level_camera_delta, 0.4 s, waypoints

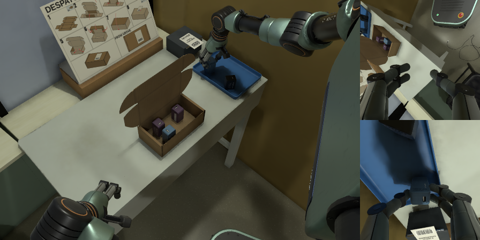R 151 865 955, -9 98 16, -86 0 -50, 33, tips 0 -25 145, 12 25 146, -12 25 146. L -147 696 269, 11 87 48, -21 49 -85, 40, tips 0 29 145, 12 -28 146, -12 -28 146. Base. Camera 926, 2 80 60, 100 -3 0

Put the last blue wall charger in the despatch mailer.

R500497501500500500484t500516495i500488497m500488497 L500500500500500500499t500500500i500501500m500501500 B500500500
